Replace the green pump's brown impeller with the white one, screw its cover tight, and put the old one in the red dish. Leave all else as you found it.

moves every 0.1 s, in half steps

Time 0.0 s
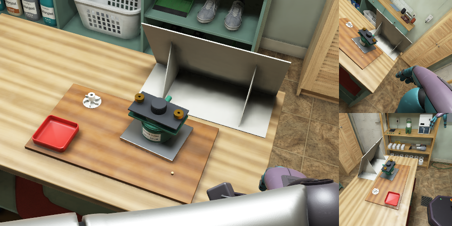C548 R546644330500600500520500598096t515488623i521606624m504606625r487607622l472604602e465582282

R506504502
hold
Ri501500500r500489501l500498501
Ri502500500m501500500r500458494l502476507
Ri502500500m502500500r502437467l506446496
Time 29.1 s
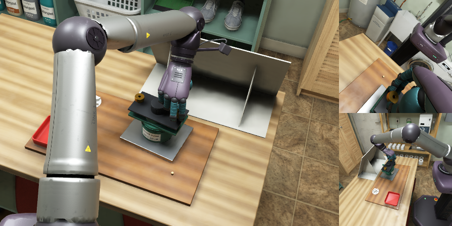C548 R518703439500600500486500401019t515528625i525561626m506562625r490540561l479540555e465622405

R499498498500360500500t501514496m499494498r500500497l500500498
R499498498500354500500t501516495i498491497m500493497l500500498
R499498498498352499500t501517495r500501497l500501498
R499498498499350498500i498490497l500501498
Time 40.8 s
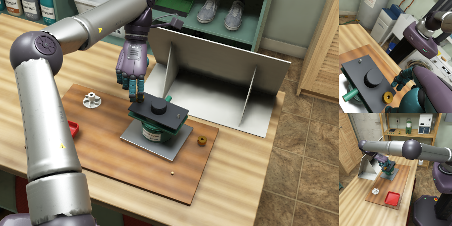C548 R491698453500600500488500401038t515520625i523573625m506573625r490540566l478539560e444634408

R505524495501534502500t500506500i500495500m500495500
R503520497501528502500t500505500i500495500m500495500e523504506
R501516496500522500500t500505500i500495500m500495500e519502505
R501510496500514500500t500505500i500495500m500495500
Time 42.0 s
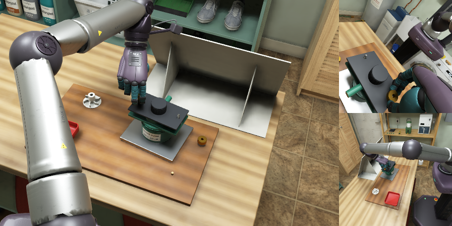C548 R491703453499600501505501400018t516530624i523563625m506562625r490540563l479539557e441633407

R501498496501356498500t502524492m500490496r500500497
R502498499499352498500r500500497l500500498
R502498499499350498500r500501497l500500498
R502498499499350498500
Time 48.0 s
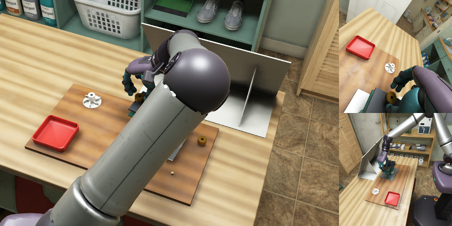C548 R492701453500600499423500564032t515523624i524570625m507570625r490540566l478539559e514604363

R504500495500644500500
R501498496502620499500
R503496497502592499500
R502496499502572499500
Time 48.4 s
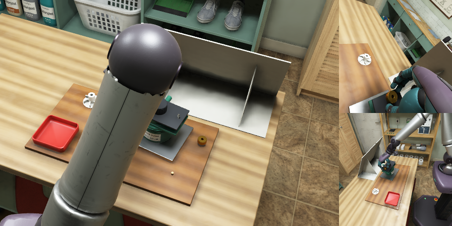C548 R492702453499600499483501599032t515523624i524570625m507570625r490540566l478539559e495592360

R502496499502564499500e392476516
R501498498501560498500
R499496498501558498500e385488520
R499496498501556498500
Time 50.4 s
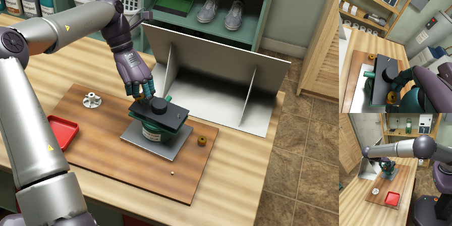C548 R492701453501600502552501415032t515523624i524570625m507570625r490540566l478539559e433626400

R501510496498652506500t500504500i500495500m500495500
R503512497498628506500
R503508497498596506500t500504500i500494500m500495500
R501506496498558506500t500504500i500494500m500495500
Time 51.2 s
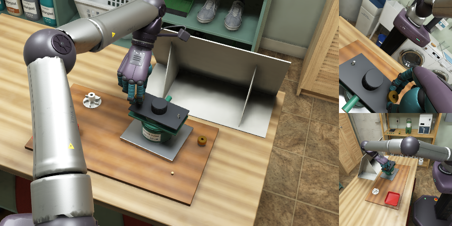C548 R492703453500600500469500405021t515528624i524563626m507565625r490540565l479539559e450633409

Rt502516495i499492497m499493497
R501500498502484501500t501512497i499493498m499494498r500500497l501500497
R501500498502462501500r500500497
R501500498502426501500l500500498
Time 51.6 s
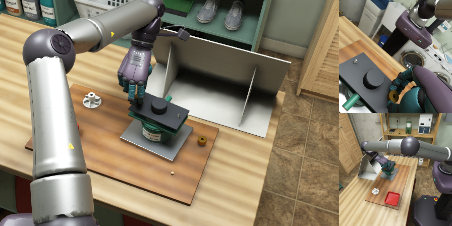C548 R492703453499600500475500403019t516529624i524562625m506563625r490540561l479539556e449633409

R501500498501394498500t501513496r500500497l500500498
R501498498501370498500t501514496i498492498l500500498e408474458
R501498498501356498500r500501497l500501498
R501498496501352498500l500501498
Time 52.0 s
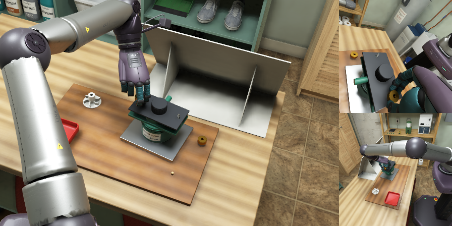C548 R492703453499600501536501407018t516530624i524563625m506563625r490540558l479540553e437629403

R501498496499350498500
R501498496499350498500
R501498496499350498500t500514496r500501499l500501499
R501498496501350498500
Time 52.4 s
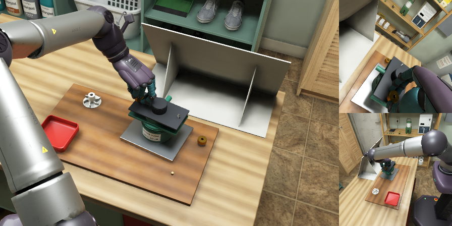C548 R492703453499600501593501462018t516529624i523562625m505563625r490541557l478541552e426617389

R503498497501350498500
R503500497501350498500r499501499
R501500496502350499500
R501500496502368499500
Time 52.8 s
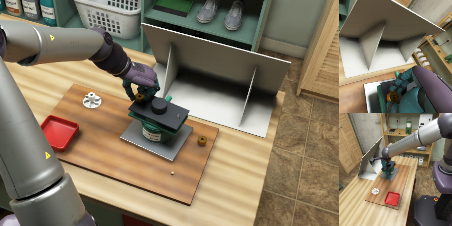C548 R492703453499600499591502542018t516529624i523562625m505562624r490542556l478542551e433601375

R501498496502392499500
R501500496502416499500
R501500496502428499500e618464470
R504500495502434501500e622472471
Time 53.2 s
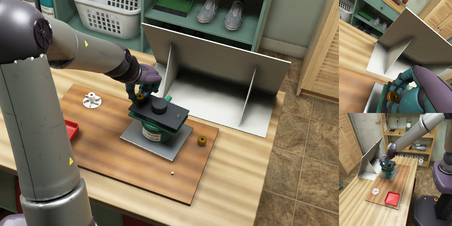C548 R492703453500600499557501582018t516529624i523562625m505563624r490542556l478542551e453591369

R504500495502438501500
R504500495502440501500
R503500497502442501500e628496473
R503498497502444501500
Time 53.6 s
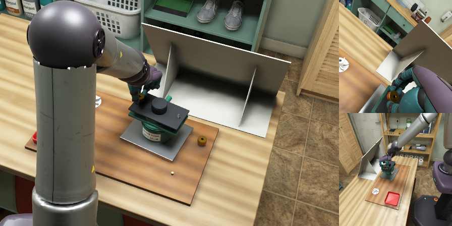C548 R492703453500600500526500596018t516529624i523562625m505563624r490542556l478542551e473589365

R505500497502444501500t499514496m501496499r500501500
R505500497502436501500e632522472
R505500497501426502500
R503498497501418502500
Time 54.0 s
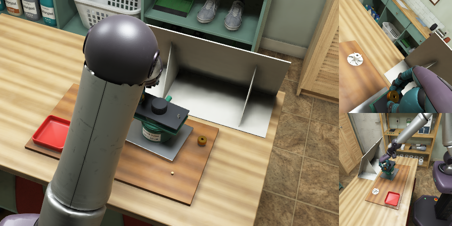C548 R491703453501600500493500600019t515529624i524562625m506563625r490543556l478542551e492591361

R505498497501402502500e639560484
R504498499501384502500
R504498499501366502500
R504498499501356502500
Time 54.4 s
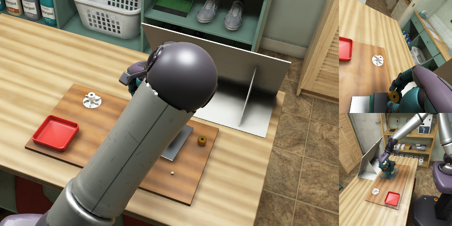C548 R491703453500600499439501579019t515529624i524562625m507563625r490543556l478542551e513601360

R504498499501352502500
R504498499502352501500
R502498499502352501500
R502498499500352500500
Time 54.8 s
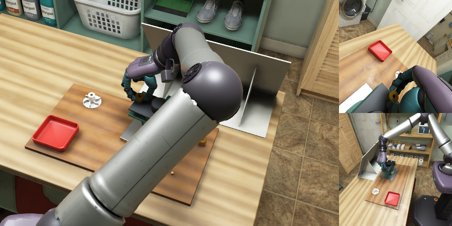C548 R492702453500600501401500510019t515529624i524562625m507564625r490543556l478542551e523618372

R502500499500350500500
R502500499498350499500
R502500499498350499500
R501498498498352499500
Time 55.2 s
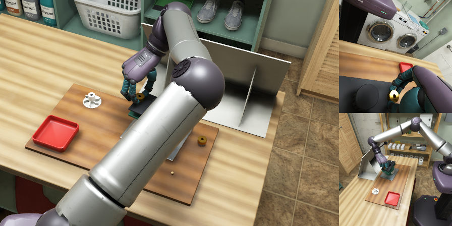C548 R492703453500600502424501435019t515530624i524563625m507564625r490543556l478542551e518629388

R500498500498364499500
R501498498499386498500
R501498498499418498500
R501498498499452498500
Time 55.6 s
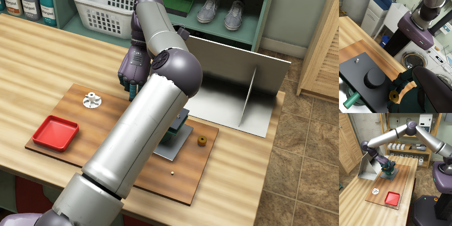C548 R492702453499600501480501402019t514530624i524562625m507564625r490543556l478542551e510631396

hold
hold
hold
Rt502513496m499493497
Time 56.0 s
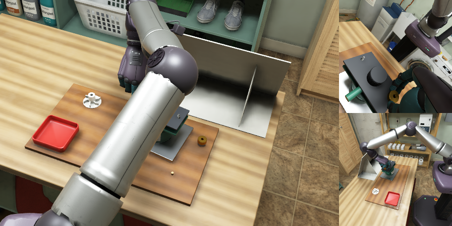C548 R492702453500600500490500401019t515530624i524562625m506564625r490543556l478542551e509631397

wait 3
R501500496
hold
hold
Rt502514496m500495498
hold
hold
R501498498500502500500t501507498i499496499m500497499
Rt500499500i500499500m500499500
Rt500498500i500502500m500502500
R501500498500502500500t500496500i500504500m500504500
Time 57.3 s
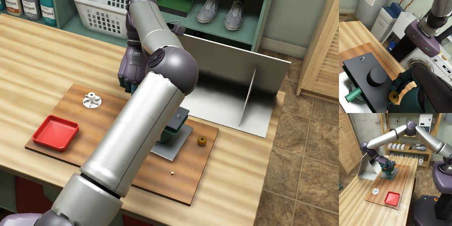C548 R492702453500600500489500401022t514527624i524563626m506565625r490543556l478542551e509631397

R501496498500520500500t500496500i500505500m500505500
R501494498500546500500t500498500
R501490496500588500500t501499500i500504500r500498503l500500503
R501488496500620500500r500497504l500499503
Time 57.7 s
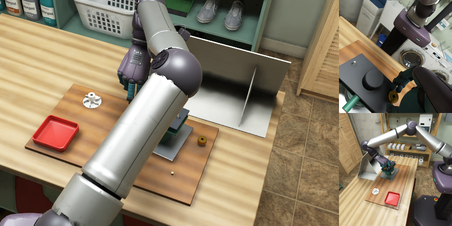C548 R492702453500600500462501408030t515524624i524569626m506569625r490542558l478541553e511631396

R503490497499644502500m501501500r500498506l501498506
R501494498499654502500r500499503l501499503
R501496498501660502500t500499501r500500502l500500503
R499496498501660502500r500500502l500500502
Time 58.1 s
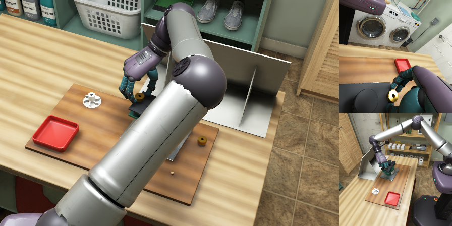C548 R492701453501600500406501465032t515523624i524570626m507570625r490540562l478540557e520625384

R501496498501662502500
R501496498501660504500r500500502
R501498498501660504500r500500502l501500501
R501500496501660502500r500500502
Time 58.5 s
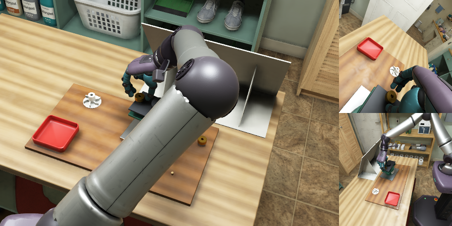C548 R492701453500600500413500549032t515523625i524570626m507570625r490540565l479540559e520611366

R501502496500660500500l500499501
R502502494500656500500
R501498496502630499500
R503496497504600499500
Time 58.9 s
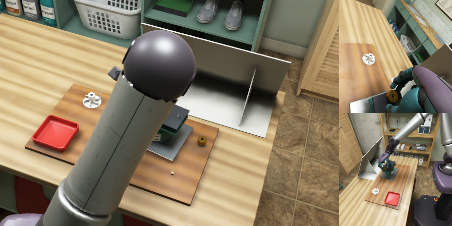C548 R492702453499600499475501597032t515523625i524570626m507570625r490540566l478539560e502595359

R503494497504576499500e390460509
R503496497502566499500e394472514
R501496498501560498500
R499496498501558498500
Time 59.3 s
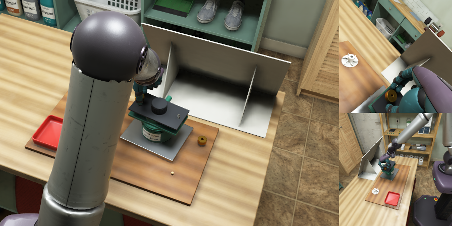C548 R492702452499600499512501599032t515523625i524570626m507570625r490540566l478539560e485589361

R498496499501556498500e377492524
R499494498501556498500
R501496498500556500500e383506524
R501496498500556500500e390512524
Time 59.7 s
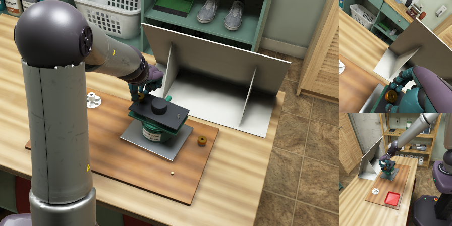C548 R492702452499600500541501591032t515523625i524570626m507570625r490540566l478539560e466589365

R501496498501558498500e396518523
R501498498501572498500
R502498499501590498500
R502496501501606498500e370558543
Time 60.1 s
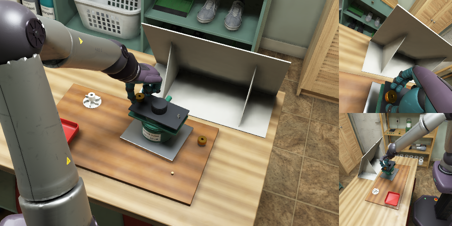C548 R492702452499600500574501567032t515523625i524570626m507570625r490540566l478539560e448592369

R502496501501626498500
R500496500501642498500
R501498498500654500500
R499500498498658499500
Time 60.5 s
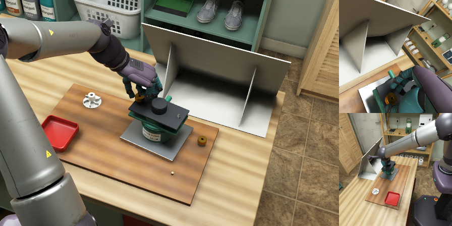C548 R493701453500600501600500498032t515523625i524570626m507570625r490540566l478539560e431605379

R499502496498658501500
R499504496498658501500
R497504495497658503500
R499504496499660504500
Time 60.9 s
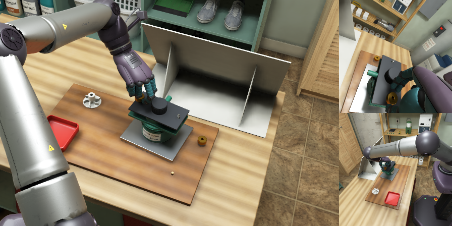C548 R492701453501600502563501422032t515523625i524570626m507570625r490540566l478539560e431621395

R499506496498660506500
R501510496498654506500t500506500i500494500m500495500
R501512496498630506500
R503510497498600506500t500506500i500494500m500495500
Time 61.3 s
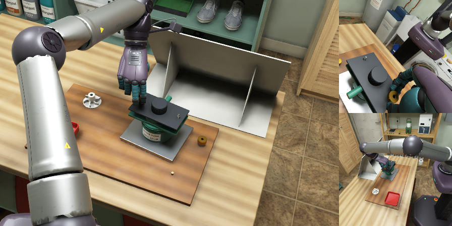C548 R492702453502600501488501401023t515528625i524565626m507566625r490540566l478539560e445630407

R501506496498562506500t500506500i500494500m500495500
Rt500502500i500499500m500499500
Rt501508498i499497499m499498499r500500499l501500499
Rt503514496i499495498m499495498r500500497l501500497
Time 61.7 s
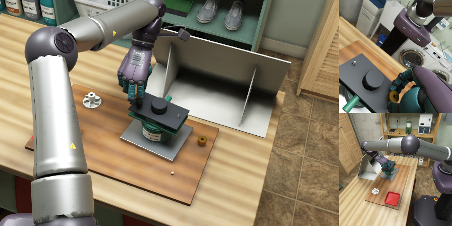C548 R492703453500600500469500405020t514529625i524563626m506565625r490540565l479539559e451631408

Rt503517494i499493497m500493497
Rr500500497l501500497
R501500496500486500500t502517495i499491498m500492498r500500497l501501497
R501500496500464500500m499492498
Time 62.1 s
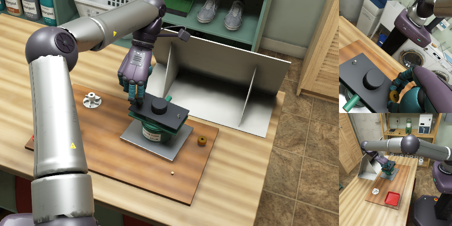C548 R492703453500600500472500404018t515530624i524562625m506564625r490540561l479539555e451632408

R501500496502430501500r500500497l500500498
R502500499502398501500m500493497l500500498
R501500498500372500500r500501497l500500498
R501500498501358498500
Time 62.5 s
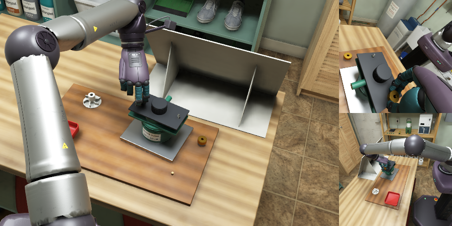C548 R492703453499600501525501403018t516530624i524562626m506563625r490540558l479540553e443629405

R501500498501352498500
R503498497501350498500r500501499l500501499
R503498497499350498500
R503498497499350498500
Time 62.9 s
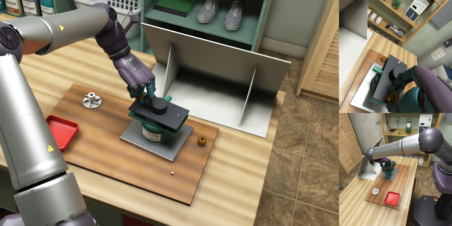C548 R492703453499600501587502452018t516529625i524561626m506563625r490541557l478541552e431618393

R503500497501350496500m500494498r499501499l500501499
R503500497501350498500
R503500497502350499500
R503500497502350499500
